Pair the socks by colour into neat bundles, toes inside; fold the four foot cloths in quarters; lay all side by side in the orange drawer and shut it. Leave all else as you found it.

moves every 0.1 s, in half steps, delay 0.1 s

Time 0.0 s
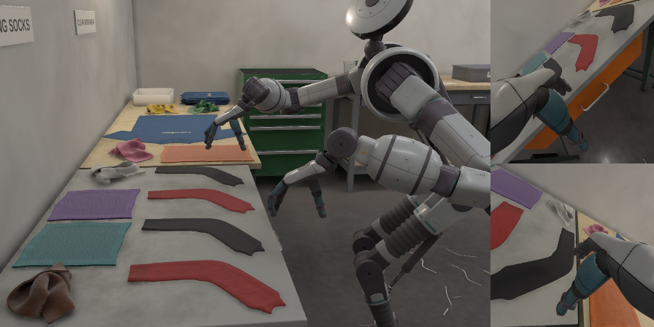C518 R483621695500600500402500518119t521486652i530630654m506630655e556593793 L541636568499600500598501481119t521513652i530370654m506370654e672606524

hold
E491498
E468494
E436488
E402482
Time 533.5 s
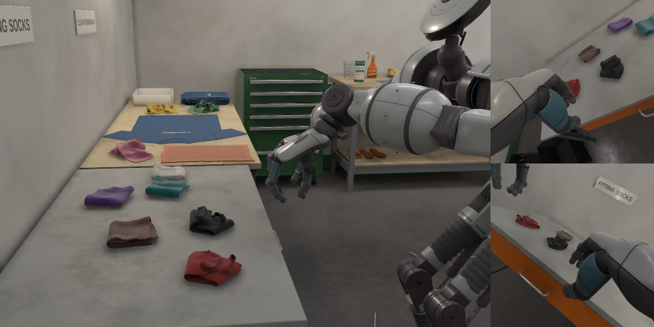C518 R536626611462589477416456467057t521519653i530596655m506596655e601602746 L531604523500600500598500519034t521469653i530415654m506415655e636551442

R510566471494514528500t501499500i500501500m500501500
R508570469496514528500t500496500i500504500m500504500
R507574465496516530500t500499500i500501500m500501500e535592446
R505578462496516530500t500496500i500504500m500504500
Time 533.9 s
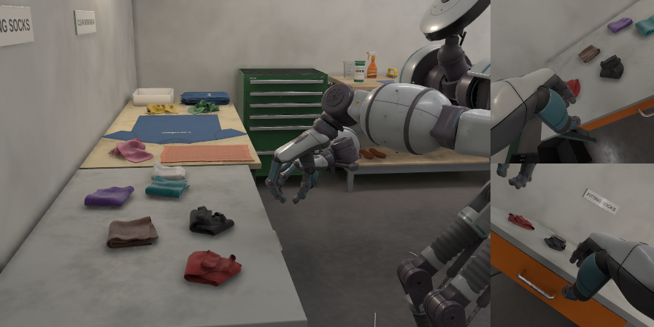C518 R537640604442579479424438478063t521517653i530599655m506600655e609622736 L531604523500600500598500519034t521469653i530415654m506415655e636551443

R503580460496516530500t500499500i500501500m500501500
R502584458496516530500t500496500i500504500m500504500e540586429
R502588456496516530500t500499500i500501500m500501500e532578424
R498592453498516530500t500496500i500504500m500504500e529572417
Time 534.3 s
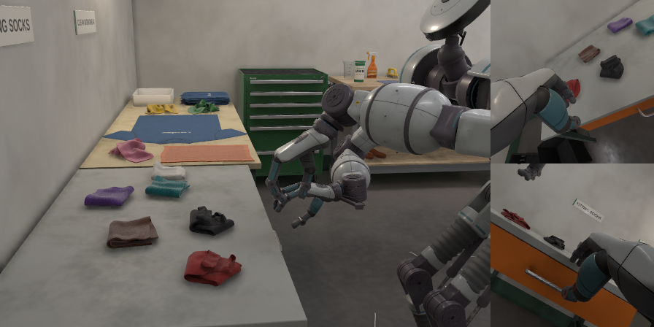C518 R537657596425564484437423489068t521514653i530602655m506603655e617640722 L531604523500600500598500519034t521469653i530415654m506415655e636551443

R498586455498516528500t500493500i500506500m500506500e525562415
R500552472500510518500t500490500i500509500m500509500
R499518490t500491500i500508500m500508500
hold
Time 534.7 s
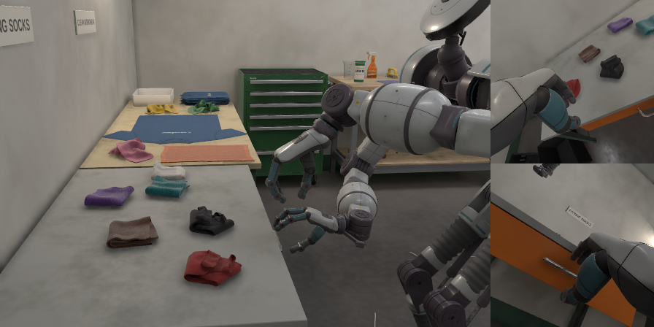C518 R536669589416553490448415493086t521505653i530611655m506611655e621649710 L531604523500600500598500519034t521469653i530415654m506415655e636551443

hold
hold
hold
Rt506503501i500504499m500501500
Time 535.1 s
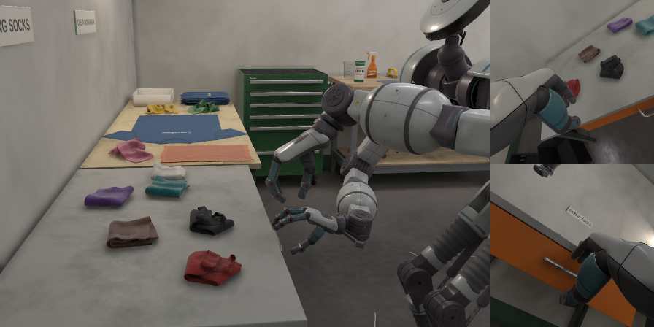C518 R536669590416553490448415493090t521503653i530613655m506613655e620648710 L531604523500600500598500519034t521469653i530415654m506415655e636551443

Rt540525500i501519496m500512500
Rt566557484i504543483m500539496
Rt563585461i506548476m500555487
Rt522595444i505538476m501558474
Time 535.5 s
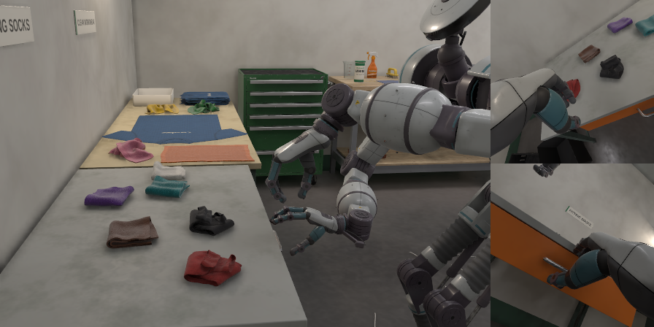C518 R536669590416553490448415493078t588554640i534653640m506651651e620648710 L531604523500600500598500519034t521469653i530415654m506415655e636551443

Rt486574451m501533481
Rt475540474i502511490m501515487
Rt488512493i501502498m500503497
Rt496501501i499481511m500491506
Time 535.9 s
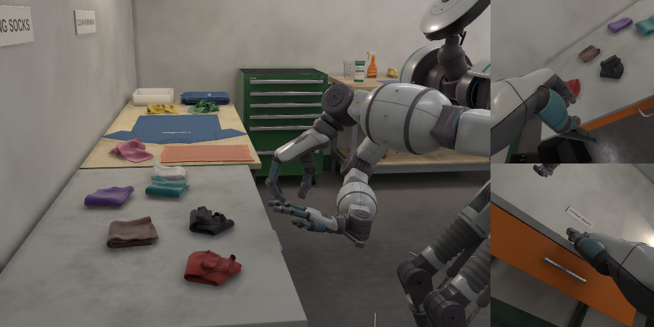C518 R536669590416553490447415493033t577626593i537674624m506685631e620648710 L531604523500600500598500519034t521469653i530415654m506415655e636551443

Rt503496503i497451516m500460517
Rt507494503i497439506m500437511
Rt503497502i498451493m500439498
Rt502496504i499476492m500463493
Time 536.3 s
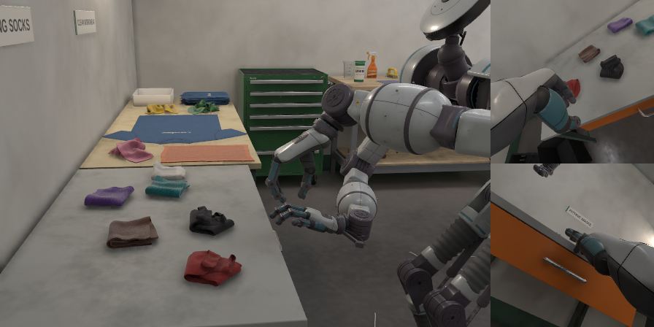C518 R536669590416553490447415493000t582621596i534610635m507622644e620648710 L531604523500600500598500519034t521469653i530415654m506415655e636551443

Rt500499502
Rt502497501i500497498m500494497
hold
R494500499496506501500m500498498
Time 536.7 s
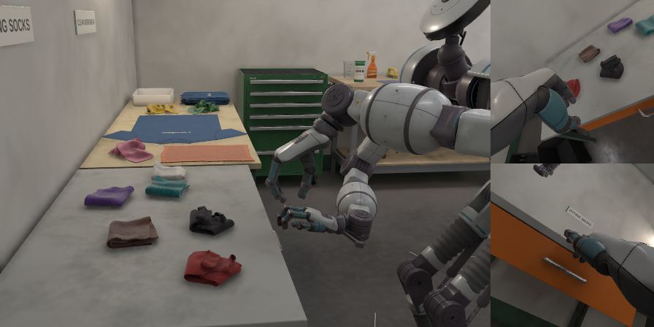C518 R536669590416553490447415493000t582619598i533601630m507606638e620648710 L531604523500600500598500519034t521469653i530415654m506415655e636551443

R484504496488518502500
R476508495485524504500
R476508495485524506500
R478512495487522506500
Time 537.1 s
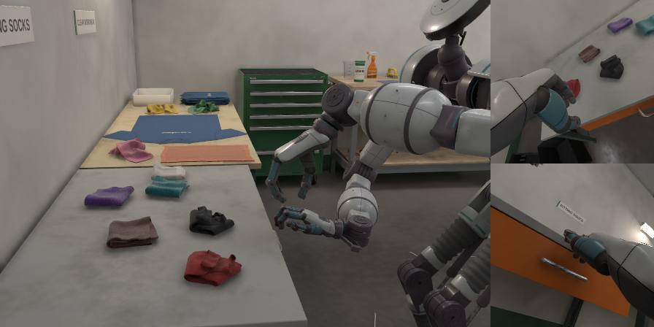C518 R532670589413550497450414509000t583618598i533601630m507605637e623654700 L531604523500600500598500519034t521469653i530415654m506415655e636551443

R480514495489520507500
R482514496493516507500
R484514496495510505500e494508469
R486514498498506502500e490504481
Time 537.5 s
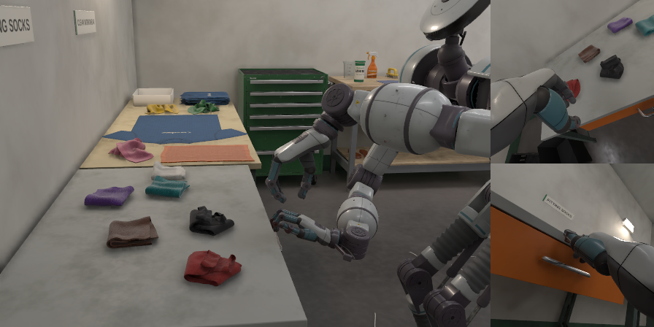C518 R528673589411546504456413520000t583618598i533601630m507605637e623657691 L531604523500600500598500519034t521469653i530415654m506415655e636551443

R488516498
R490518499
R492522499
R496518499
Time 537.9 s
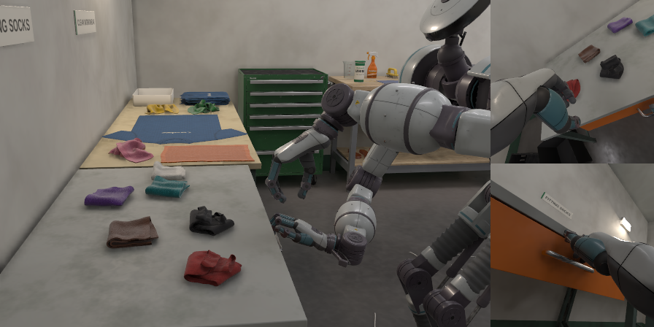C518 R526677588411546505456413521000t583618598i533601630m507605637e622658688 L531604523500600500598500519034t521469653i530415654m506415655e636551443

R498510500500500500500
hold
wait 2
R500508500
R502516500
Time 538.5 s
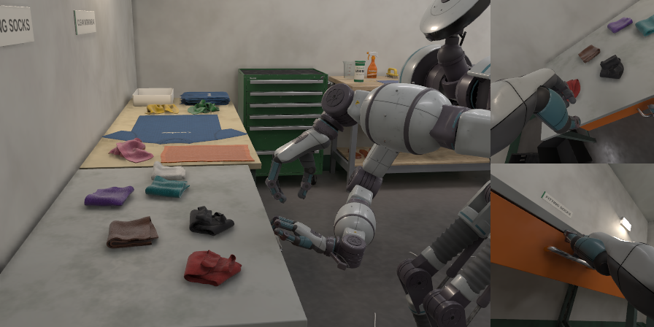C518 R525678588411546505456413521000t583618598i533601630m507605637e623658688 L531604523500600500598500519034t521469653i530415654m506415655e636551443

R502520500
R500520500
R500518500
R502518500
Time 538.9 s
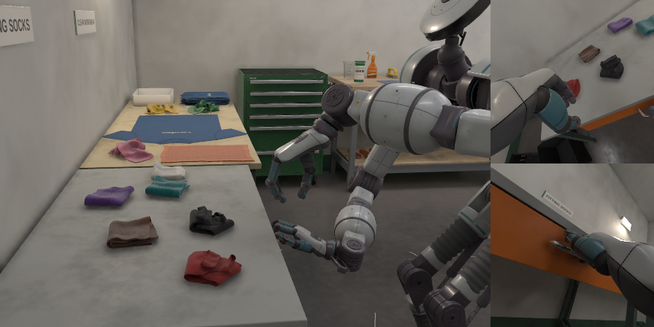C518 R525682588411546505456413521000t583618598i533601630m507605637e624659687 L531604523500600500598500519034t521469653i530415654m506415655e636551443

R502518500
R502518500e497500496
hold
R500506500
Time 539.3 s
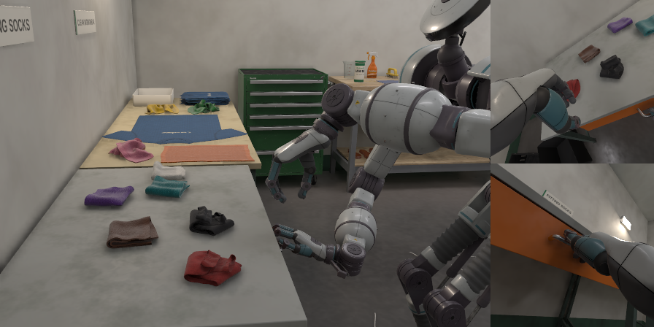C518 R526685588411546505456413521000t583618598i533601630m507606637e623659686 L531604523500600500598500519034t521469653i530415654m506415655e636551443

hold
Rm500498500
Rt501499501i499499500
R504504501m500497500
R508504501t501499502
R512504502
